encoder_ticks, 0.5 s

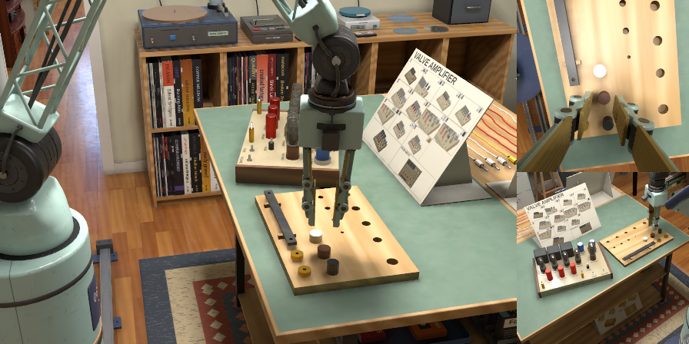R joints 14 24 121 2 36 -89, 621 -143 120, -1 3 -100, 96 -29 -1, 37. Torso joints 32. Camera 233 -1270 809, 19 87 -45, 98 -22 0
2211,2320,3424,2074,2457,1034,37,32

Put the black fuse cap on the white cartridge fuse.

2272,2353,3416,2052,2424,974,37,32
